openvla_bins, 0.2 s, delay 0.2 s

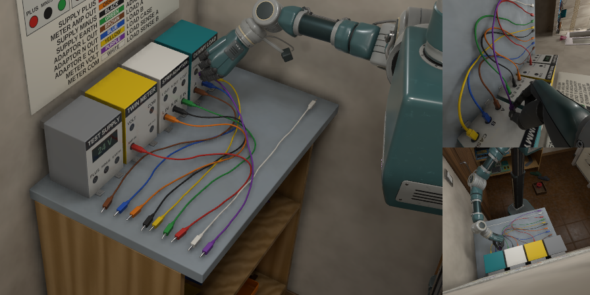R -39 -181 1794, -59 23 77, -46 69 -56, 0, tips 16 36 124, 16 56 125, 7 45 63, -10 43 56, -22 41 51. Base. Camera 1104, 6 -77 -63

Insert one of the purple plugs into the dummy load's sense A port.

124 124 129 128 127 128 0 128 128 128 128 128 128 128 128 128 128 128 128 128 128 128 128 128 128
